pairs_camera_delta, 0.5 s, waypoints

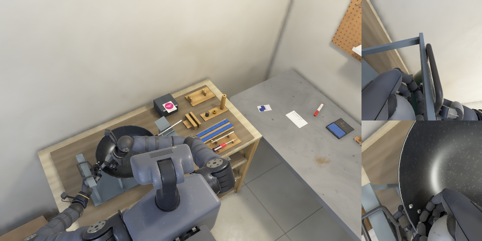R -386 236 1463, -69 72 4, 8 1 100, 0, tips 17 36 107, 19 55 108, 6 44 74, -10 40 66, -22 39 60. L -390 237 1465, 78 -62 2, 44 53 -73, 0, tips 17 -37 106, 19 -54 108, 7 -44 65, -10 -42 58, -22 -41 53. Base. Camera 1478, 2 -62 -78

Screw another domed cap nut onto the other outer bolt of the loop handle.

R: position x=+0 y=+1 z=-3 rotation rx=-28.7 ry=+29.7 rz=+0.7 thumb thumb_x=+0 thumb_y=+4 thumb_z=-3 index index_x=+0 index_y=-4 index_z=-3 middle middle_x=+0 middle_y=+0 middle_z=-6 ring ring_x=+0 ring_y=+0 ring_z=-5 little little_x=+1 little_y=+0 little_z=-4 | L: position x=+1 y=-1 z=+0 grip=+1 thumb thumb_x=+1 thumb_y=-4 thumb_z=-2 index index_x=+1 index_y=+3 index_z=-1 middle middle_x=+0 middle_y=+0 middle_z=+1 ring ring_x=+0 ring_y=+0 ring_z=+0 little little_x=+0 little_y=+0 little_z=+0 | base forward=+0 left=+0 turn_left=+0.0
